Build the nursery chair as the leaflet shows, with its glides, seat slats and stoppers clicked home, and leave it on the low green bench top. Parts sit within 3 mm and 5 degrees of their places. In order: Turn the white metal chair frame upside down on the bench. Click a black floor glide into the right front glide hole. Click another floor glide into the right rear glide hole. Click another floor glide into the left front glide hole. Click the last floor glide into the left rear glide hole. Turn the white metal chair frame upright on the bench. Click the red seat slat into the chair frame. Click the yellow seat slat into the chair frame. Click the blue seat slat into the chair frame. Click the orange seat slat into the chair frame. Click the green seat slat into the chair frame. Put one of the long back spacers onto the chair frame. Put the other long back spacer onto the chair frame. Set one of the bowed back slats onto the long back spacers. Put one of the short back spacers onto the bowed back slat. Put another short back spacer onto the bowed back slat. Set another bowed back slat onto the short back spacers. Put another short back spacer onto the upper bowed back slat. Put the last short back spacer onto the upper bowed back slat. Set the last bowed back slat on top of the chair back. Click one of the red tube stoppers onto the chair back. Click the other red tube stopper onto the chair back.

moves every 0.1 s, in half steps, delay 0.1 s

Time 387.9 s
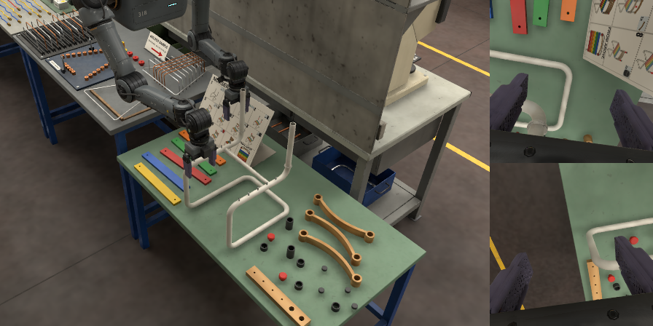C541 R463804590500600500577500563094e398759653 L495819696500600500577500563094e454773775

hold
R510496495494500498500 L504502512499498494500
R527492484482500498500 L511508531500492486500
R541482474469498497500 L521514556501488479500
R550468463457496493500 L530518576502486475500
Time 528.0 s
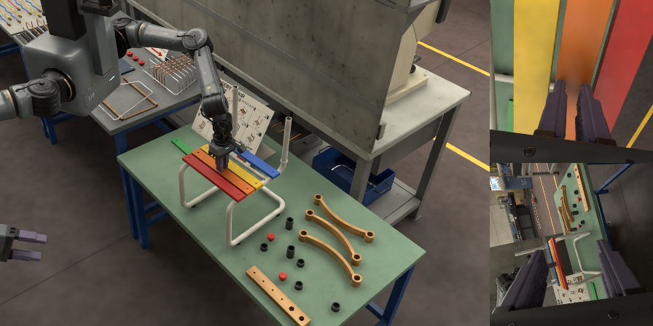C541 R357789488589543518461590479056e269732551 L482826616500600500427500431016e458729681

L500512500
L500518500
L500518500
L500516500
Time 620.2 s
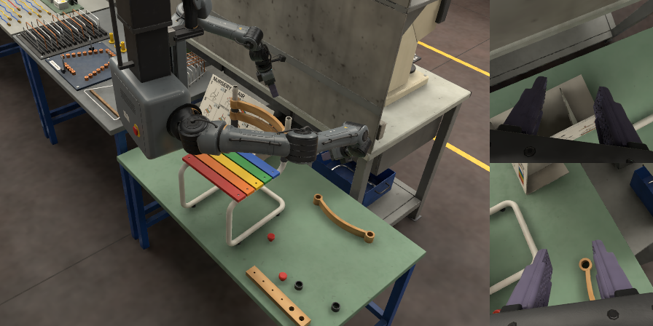C541 R588829632470573562592504540047e543751551 L539819740537593503513499401055e443735752

R498580415503510499500
R494580413503512499500
R491578411502512501500
R486574410502510501500
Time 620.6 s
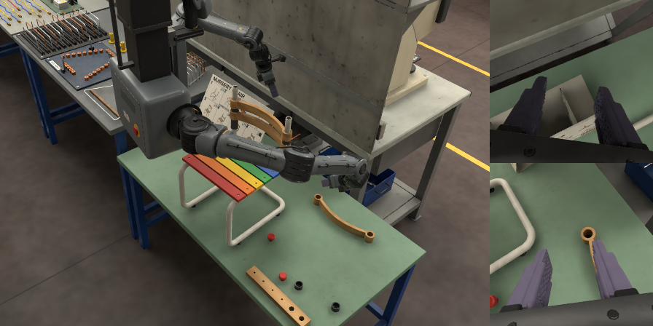C541 R588847613475572565595504532047e538759540 L539819740537593503513499401055e443735752

R484572411503510499500
R480568406503512499500
R476566404502512501500
R472562403502512501500
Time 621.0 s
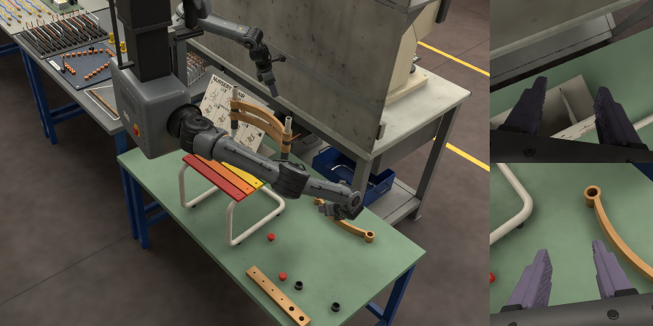C541 R583863593481570568597503524047e532765530 L539819740537593503513499401055e443735752

R469556404503512499500
R464552401501512498500
R460548400501512498500
R457540401504512498500
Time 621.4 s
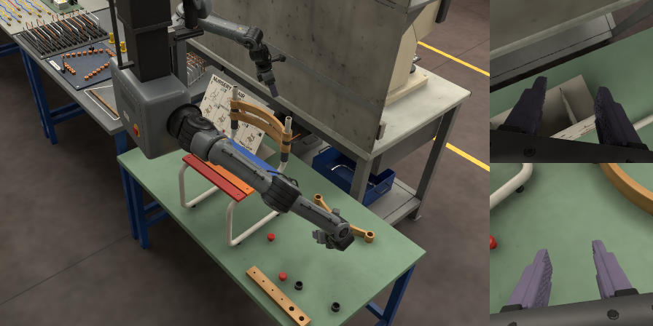C541 R576875571487570571599503515047e524769521 L539819740537593503513499401055e443735752

R452534400504512498500
R450526401503512499500
R447520404501512498500
R449512410502512497500
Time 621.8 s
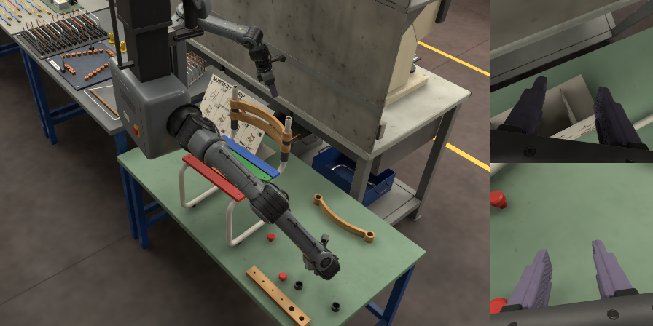C541 R565882549494568573600502506047e516770513 L539819740537593503513499401055e443735752

R451508421504512498500
R462512445503508499500
R477518469501504498500
R490514489
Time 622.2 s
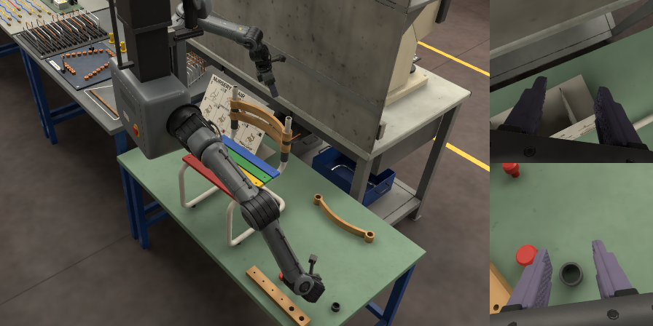C541 R556885534500567574600500499047e511773510 L539820740537593503513499401055e443735752

hold
hold
hold
R501516503502500501500
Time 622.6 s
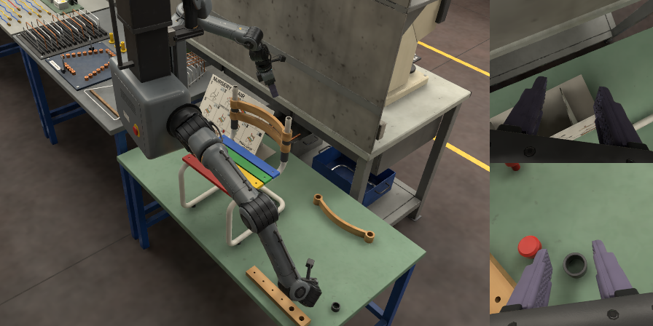C541 R555886533501567574600500499047e511774511 L539819740537593503513499401055e443735752

R500534507
R498538511
R500532507500502500500
R502518504
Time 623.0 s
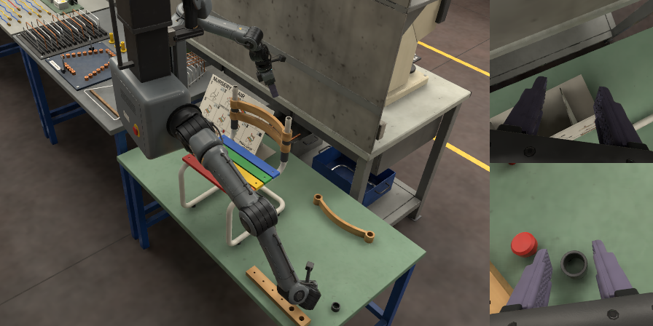C541 R555892535501566575600500499047e511783514 L539819740537593503513499401055e443735752

R500506500
hold
R500500500500500500460
R500500500500500500460
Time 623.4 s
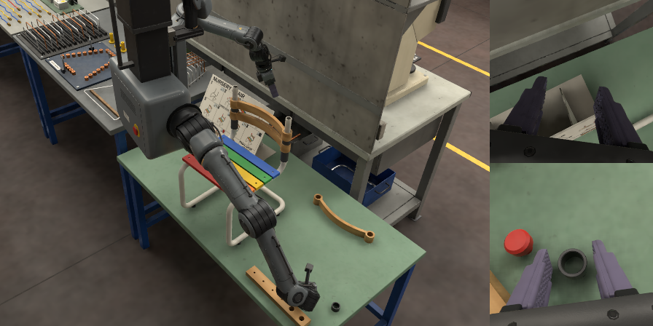C541 R555894535501566575600500498047e511784514 L539819740537593503513499401055e443735752

R500500500500500500460
R500500500500500500460
R500500500500500500470
hold
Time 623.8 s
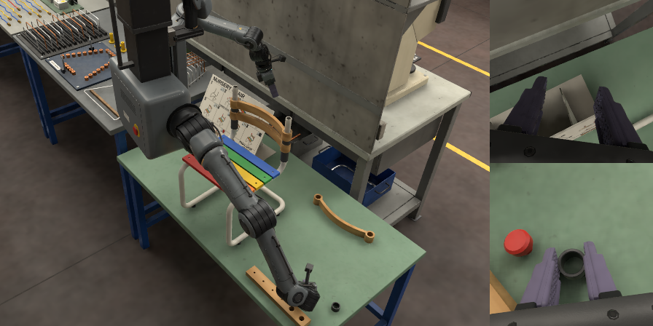C541 R555894535501566575600500498029e511784514 L539819740537593503513499401055e443735752

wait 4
R502476501
R504450505
R514432516502498501500
R521422535505494503500
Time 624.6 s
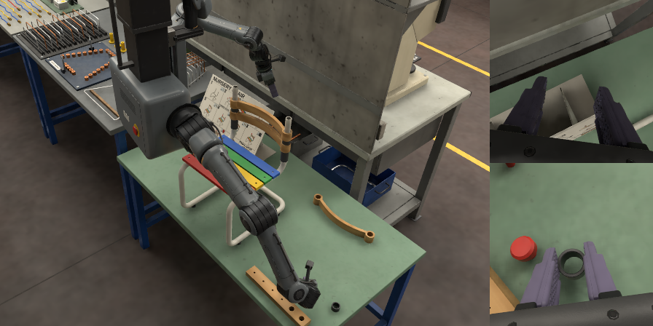C541 R556887536501566575600500498029e512773511 L539819740537593503513499401055e443735752

R528418556509492504500
R534416569513492506500
R536414573513492506500
R536410573513492506500
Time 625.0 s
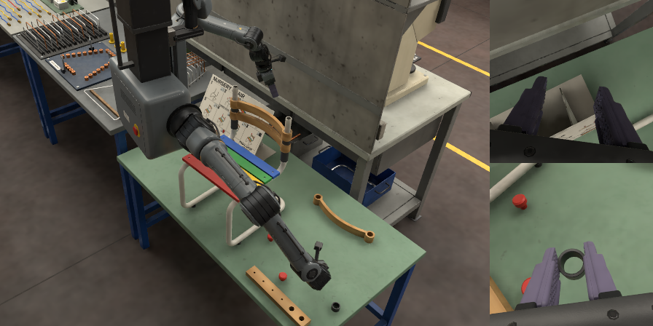C541 R562869549495561579600503503029e511762508 L539819740537593503513499401055e443735752

R532408573513490506500
R528408571512490503500
R525406568512490503500
R521406568513490506500
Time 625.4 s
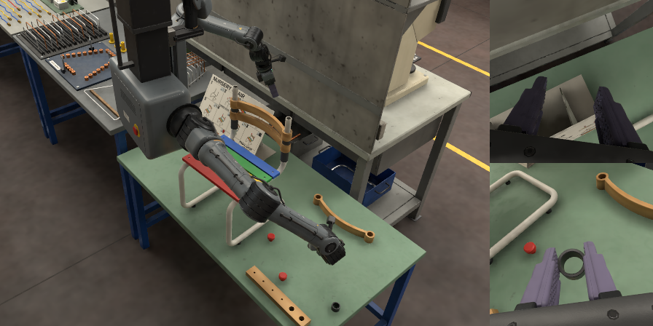C541 R569848564488553584599505510029e511758508 L539819740537593503513499401055e443735752

R514404566511490505500
R509400563511490502500
R500396559511490502500
R490396556509488501500
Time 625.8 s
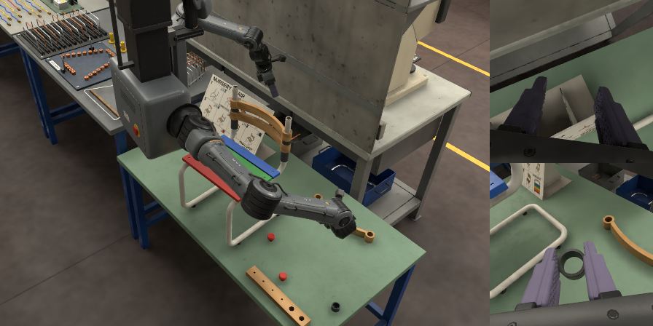C541 R572826579481545587598507518029e512756508 L539819740537593503513499401055e443735752

R481398552507488500500
R473398549503490499500
R462402547499490497500
R455404545498490496500
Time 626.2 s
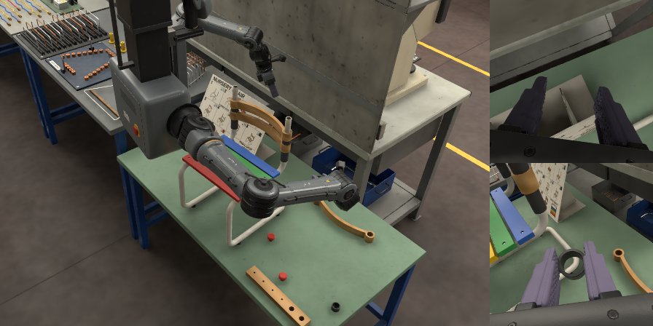C541 R567803590474543587596505526029e509753506 L539819740537593503513499401055e443735752

R449408546494492494500
R447412549488494492500e491496492
R448418555484494492500e509502504
R454420561482494491500
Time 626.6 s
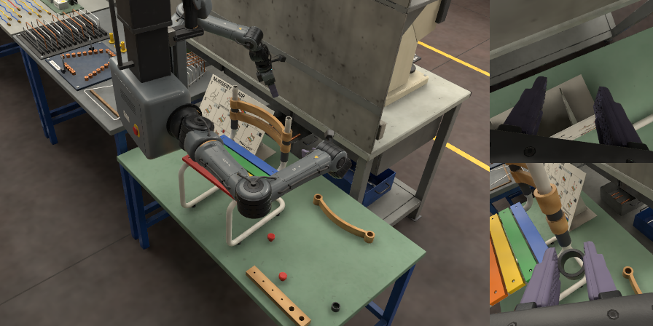C541 R556783601472550582595502531029e507752505 L539820740537593503513499401055e443735752

R462428563480496490500
R467438562479498491500
R476452551485498493500
R486466536491498496500
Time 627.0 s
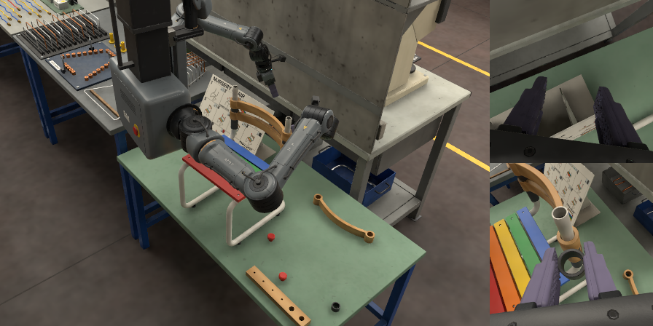C541 R547768615474564573594500533029e517750512 L539819740537593503513499401055e443735752

R493484519494500498500
hold
R500500500
hold
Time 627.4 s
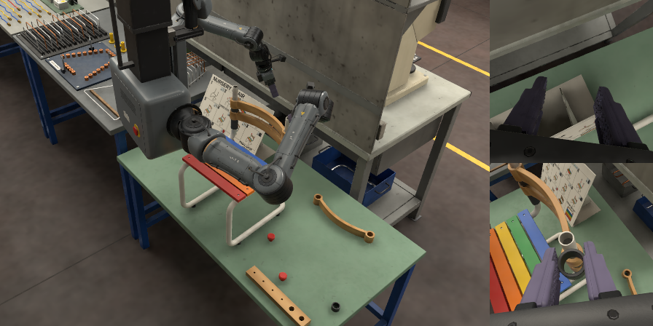C541 R546765618475567570594500533029e520749515 L539819740537593503513499401055e443735752

R498500503
R490504520
R481506537
R477506543503500499500
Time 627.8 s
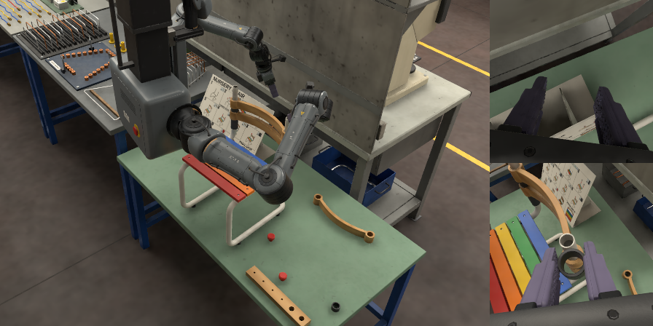C541 R545766621475567570594501534029e521749516 L539819740537593503513499401055e443735752

R480506539
R488508523
R496512507
R501512498
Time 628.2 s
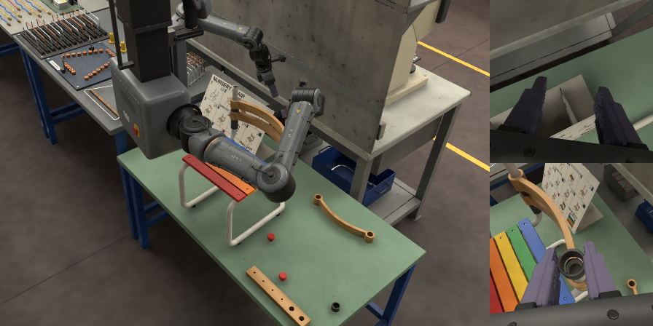C541 R541767628475566571594500534029e522749517 L539819740537593503513499401055e443735752

R501512498
hold
hold
hold
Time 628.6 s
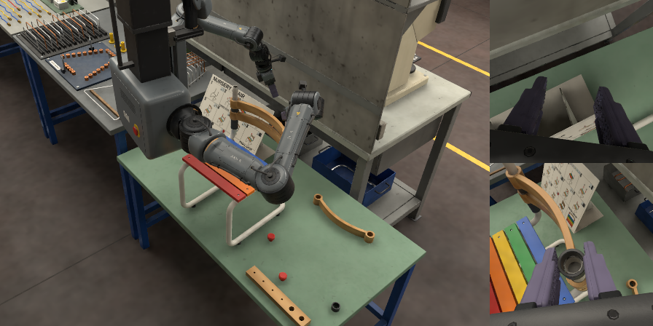C541 R541769628475566571594500533029e522750517 L539819740537593503513499401055e443735752

R500520500
R500540500
R500550500
R500548500
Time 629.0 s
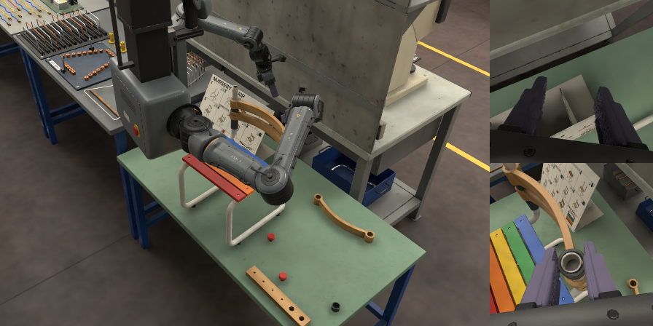C541 R541775628475566571594500534029e520751515 L539819740537593503513499401055e443735752

R500536500
R500524500
hold
hold
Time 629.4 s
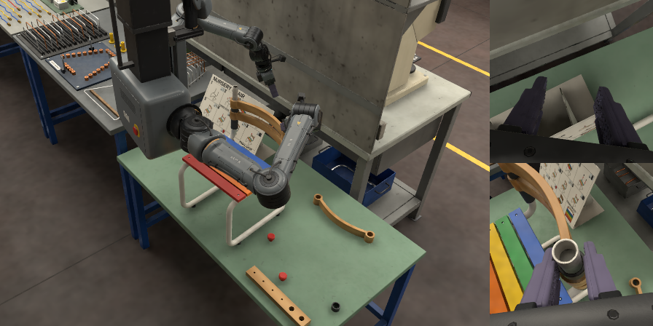C541 R541782628475566571594500534029e519752514 L539819740537593503513499401055e443735752

R500504500498500499516
hold
hold
hold
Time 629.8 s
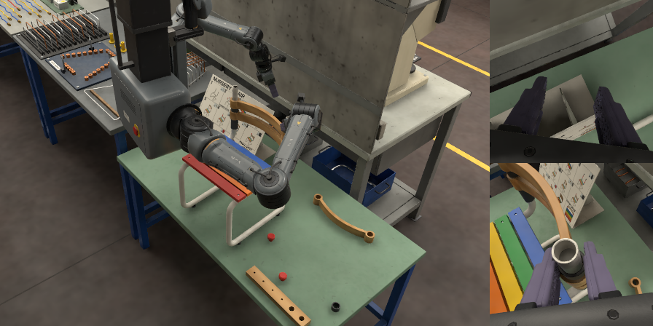C541 R541782628475566571594500534030e520752514 L539819740537593503513499401055e443735752

hold
hold
hold
hold
R507488478
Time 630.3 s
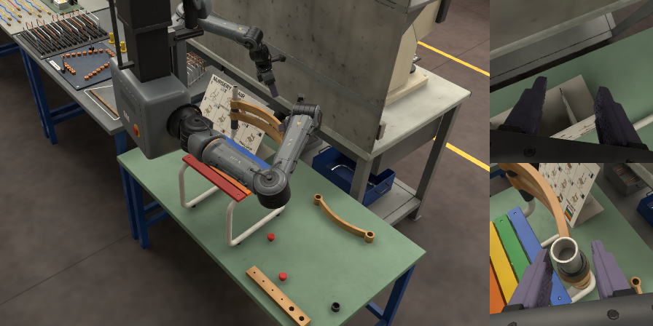C541 R541782628475566570594500533045e520752515 L539819740537593503513499401055e443735752

R516482456500502500500
R532492440496510502500
R545512434491518506500
R558544435486532510500
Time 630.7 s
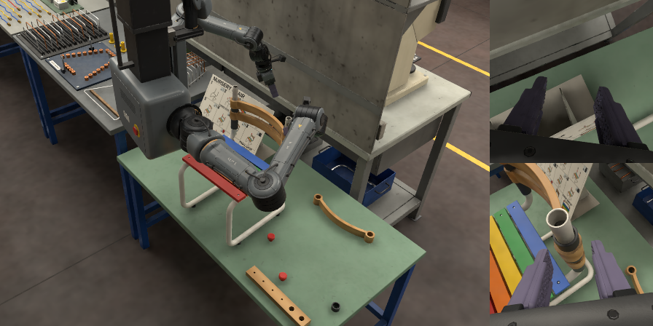C541 R548781615479568570596503526045e514751510 L539819740537593503513499401055e443735752

R565574440481544511500
R564588437478550512500
R559590434479552510500
R554592430481552511500
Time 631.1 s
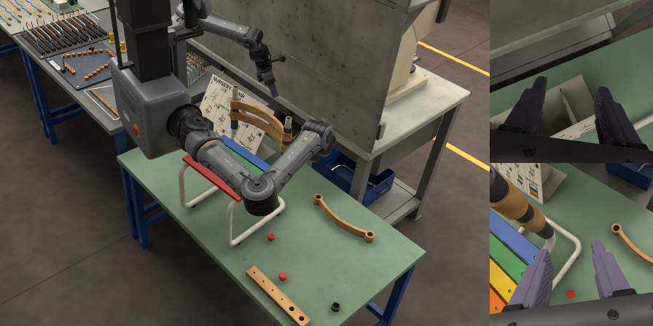C541 R560797603494576565599512494045e510752507 L539819740537593503513499401055e443735752

R548594429482550510500
R542594427481550507500
R537594424482550505500e481504488
R534594422483550504500
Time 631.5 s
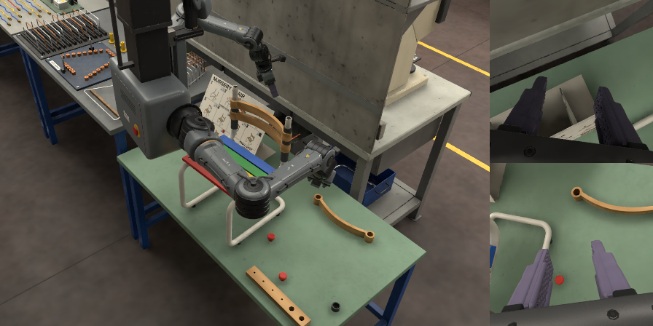C541 R571820585513585551586516452045e504752503 L539819740537593503513499401055e443735752

R530592420484548502500
R525592416486548500500
R523590417486548496500
R519588415487548494500
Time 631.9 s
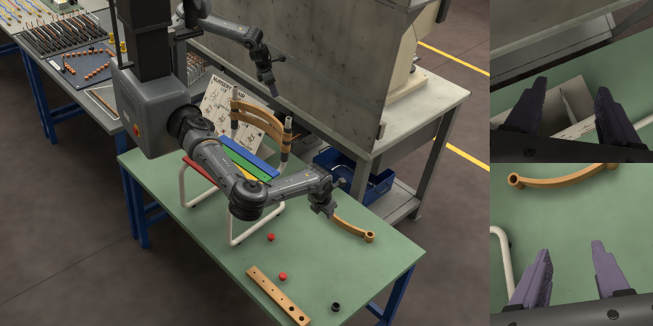C541 R577841567528590534563509423045e502752502 L539819740537593503513499401055e443735752

R516586413489546491500
R515586410491546487500
R513584409493546486500
R515580407495544482500
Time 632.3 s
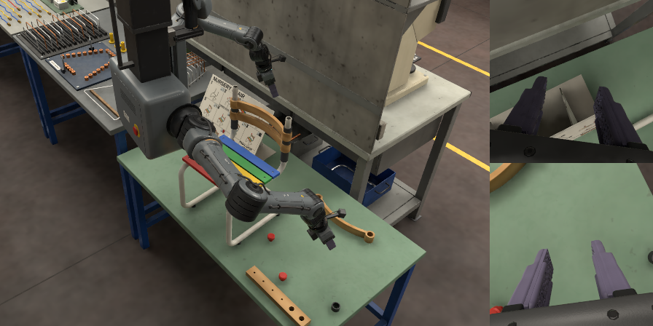C541 R581860547543589515532500405045e501752501 L539819740537593503513499401055e443735752

R513576406497544479500
R512572403500542474500
R513568402501540469500
R517560404502538468500
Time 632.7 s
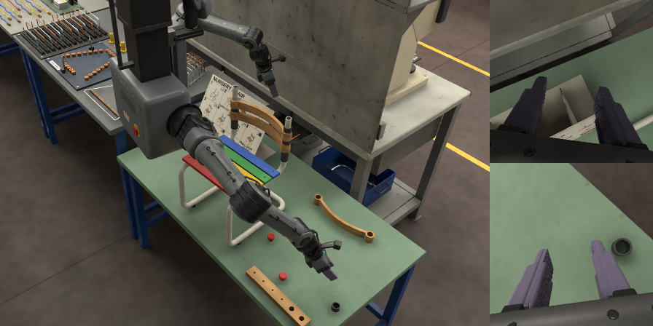C541 R584876525561579497500496400045e505757504 L539819740537593503513499401055e443735752

R517552414503532469500
R514542438505522474500
R510534466504512483500
R506520487
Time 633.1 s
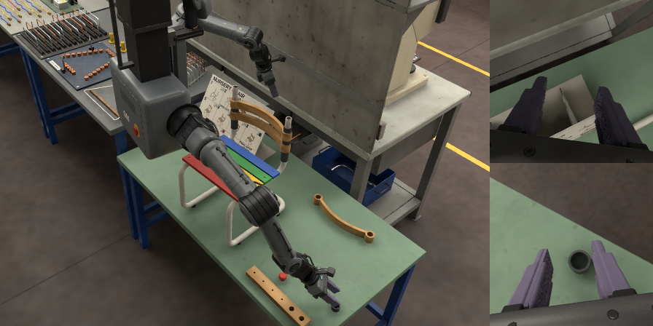C541 R587885510572568487482500402045e512766509 L539819740537593503513499401055e443735752

R503508499499502497500
hold
hold
R503516499
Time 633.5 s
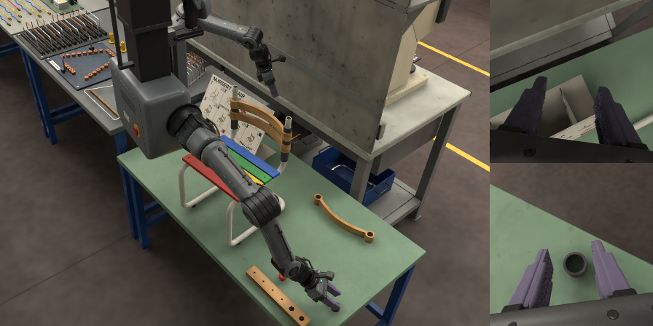C541 R587886510573567486482500402045e512767510 L539819740537593503513499401055e443735752

R508532498
R510538499502500501500
R507534500
R503518499
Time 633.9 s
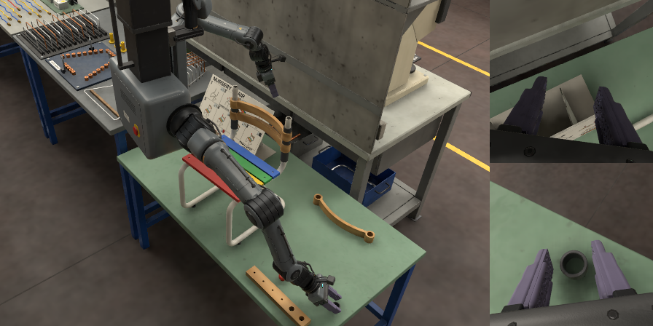C541 R589894510573567487482501402045e515774514 L539819740537593503513499401055e443735752

R500506500
hold
R500500500500500500460
R500498500500500500460
R500498500500500500460
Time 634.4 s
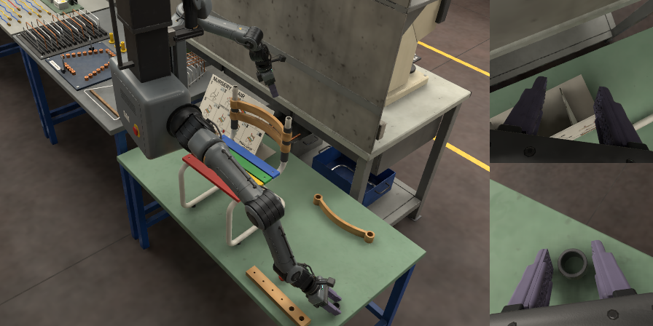C541 R589894510573567487482501402045e515774514 L539819740537593503513499401055e443735752

hold
R500500500500500500463
hold
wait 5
R500476500
